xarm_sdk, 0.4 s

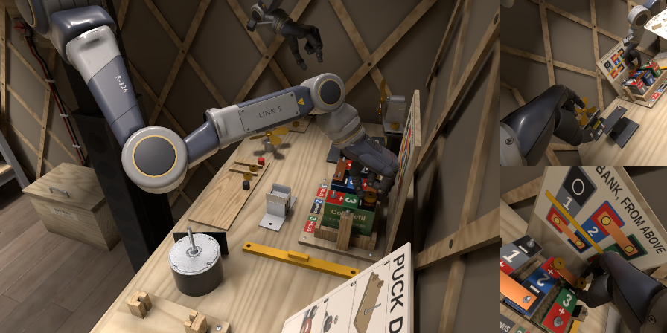R 591 -64 134, 2 -8 -100, 99 13 1, 9, tips 15 30 124, 15 64 125, 6 44 65, -10 41 57, -21 40 52. L 364 346 260, 48 -21 -85, -78 35 -52, 31, tips 15 -15 125, 15 -78 125, 6 -43 74, -10 -41 66, -22 -39 59. Base. Camera 579 -625 574, -34 75 -57, 92 38 -5
right.set_servo_cartesian([591.0, -64.1, 133.9, 179.5, 4.9, 97.4])
right.set_gripper_position(80)
right.move_thumb(15.0, 30.0, 123.8)
right.move_index(15.4, 64.2, 125.2)
right.move_middle(6.3, 44.0, 64.7)
right.move_ring(-9.5, 40.7, 57.2)
right.move_little(-21.4, 40.4, 52.5)
left.set_servo_cartesian([363.8, 346.3, 260.1, -148.6, 0.1, -113.8])
left.set_gripper_position(271)
left.move_thumb(15.2, -15.1, 124.6)
left.move_index(15.0, -78.2, 125.5)
left.move_middle(6.1, -43.3, 74.2)
left.move_ring(-9.8, -40.6, 65.6)
left.move_little(-21.6, -38.7, 59.4)
base.move(0.0, 0.0, 0.0)

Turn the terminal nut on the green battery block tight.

right.set_servo_cartesian([590.0, -65.0, 133.4, 179.6, -5.7, 50.1])
right.set_gripper_position(0)
right.move_thumb(16.0, 41.1, 120.6)
right.move_index(17.5, 52.4, 122.1)
right.move_middle(6.3, 45.0, 62.3)
right.move_ring(-10.0, 41.3, 56.4)
right.move_little(-21.3, 40.7, 51.4)
left.set_servo_cartesian([363.9, 346.1, 260.0, -148.5, 0.1, -113.8])
left.set_gripper_position(269)
left.move_thumb(15.1, -14.6, 124.6)
left.move_index(15.0, -78.0, 125.5)
left.move_middle(6.1, -43.8, 73.6)
left.move_ring(-9.9, -40.7, 64.9)
left.move_little(-21.3, -38.8, 58.6)
base.move(-0.1, -0.2, 0.0)
